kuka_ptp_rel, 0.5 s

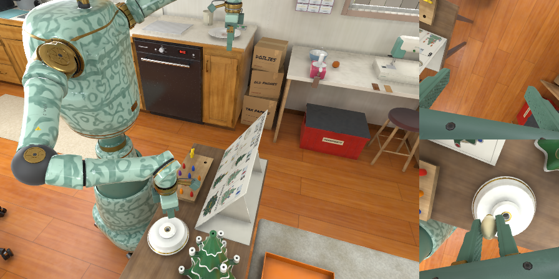R joints 48 68 -66 100 96 -87 -147, 401 -398 100, 0 1 -100, 41 -91 -1, 20. L joints 119 37 -103 81 149 -118 83, 517 230 429, 0 0 -100, 0 100 0, 110. Torso joints 412. Base. Camera 585 -862 824, -10 75 -65, 99 15 2

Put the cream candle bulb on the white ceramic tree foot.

R: PTP_REL {A1 -2.93, A2 1.30, A3 0.44, A4 -3.85, A5 -1.31, A6 4.85, A7 -12.43}
R: GRIP(16.7)
L: PTP_REL {A1 0.05, A2 0.06, A3 0.00, A4 0.12, A5 0.01, A6 0.01, A7 0.06}
